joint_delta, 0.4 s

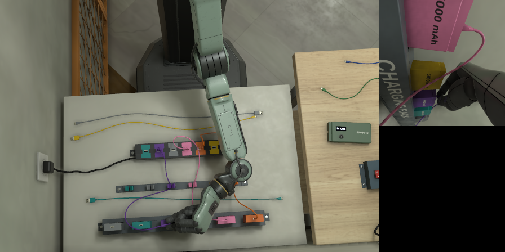R joints -12 18 61 -96 -63 47, 705 -106 964, 13 -94 -33, 89 -3 46, 0, tips 14 49 148, 23 64 151, 8 55 76, -14 52 67. Torso joints 761. Base. Camera 668 -54 2269, -20 1 -98, 5 100 0

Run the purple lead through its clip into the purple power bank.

R501501496500500501500t511533485i507464482m500499501r500500500 B500500500
